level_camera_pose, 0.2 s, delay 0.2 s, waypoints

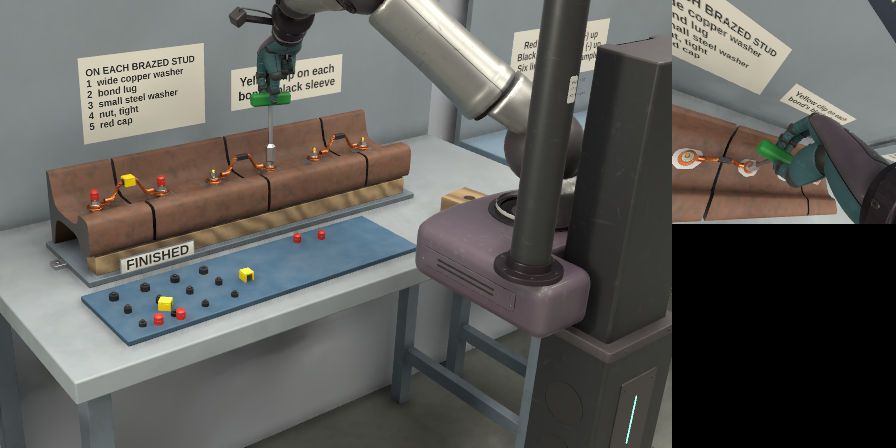R -105 493 1681, 1 100 -1, -34 2 94, 14, tips 15 33 124, 24 61 125, 6 62 125, -10 43 56, -22 42 51. Base. Camera 1539, 2 41 91, 100 -4 0
R474623670501600499466502594014t500500500i500500500m500500500r500500500l500500500 B500500500

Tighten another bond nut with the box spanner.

R473623670501600500423501564000t505531486i498484494m499486493l501499501 B499500500
